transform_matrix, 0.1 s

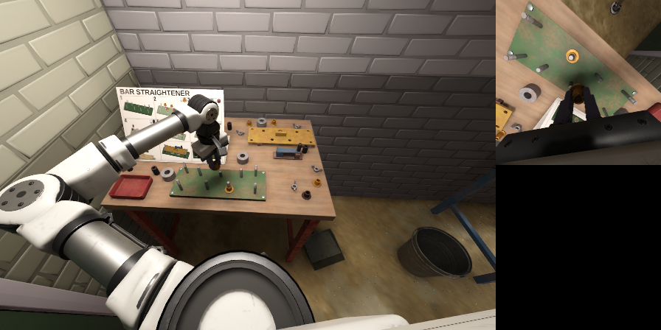R 696 50 124, 0 0 -100, -64 77 -1, 20. Base. Camera 247 -10 629, 64 -9 -76, -13 -99 0
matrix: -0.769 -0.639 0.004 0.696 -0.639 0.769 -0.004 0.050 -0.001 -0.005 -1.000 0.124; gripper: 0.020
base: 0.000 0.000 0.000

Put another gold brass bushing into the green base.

matrix: -0.769 -0.639 0.006 0.672 -0.639 0.769 0.005 0.085 -0.007 0.000 -1.000 0.108; gripper: 0.000
